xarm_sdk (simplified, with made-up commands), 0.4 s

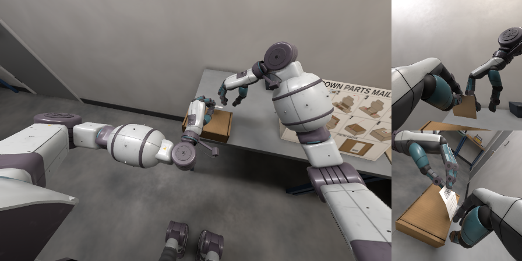R 682 -38 928, 2 -1 -100, 6 100 -1, 24, tips 21 36 153, 30 80 154, 6 80 154. L 599 43 965, 83 -34 -44, -55 -40 -73, 0, tips 21 -51 153, 30 -65 154, 6 -63 154. Base. Camera 203 17 1380, 53 13 -84, 23 -97 0
right.set_servo_cartesian([681.9, -38.5, 927.7, -179.5, 1.2, 176.3])
right.set_gripper_position(169)
right.move_thumb(21.4, 36.1, 153.3)
right.move_index(29.9, 80.2, 154.3)
right.move_middle(5.8, 80.2, 154.1)
left.set_servo_cartesian([598.7, 42.9, 964.7, -120.9, -31.1, -95.0])
left.set_gripper_position(0)
left.move_thumb(21.2, -50.9, 152.6)
left.move_index(30.0, -65.2, 154.2)
left.move_middle(5.7, -62.8, 153.5)
base.move(0.0, 0.0, 0.0)

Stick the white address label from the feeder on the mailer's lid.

right.set_servo_cartesian([682.0, -38.7, 927.5, -179.5, 1.1, 176.3])
right.set_gripper_position(173)
right.move_thumb(21.5, 35.2, 152.8)
right.move_index(29.9, 80.3, 154.4)
left.set_servo_cartesian([594.5, 40.3, 940.7, -120.3, -31.0, -92.6])
left.move_thumb(22.2, -56.4, 150.7)
left.move_index(29.7, -60.4, 152.3)
left.move_middle(5.9, -61.1, 152.9)
base.move(0.2, 0.0, 0.0)
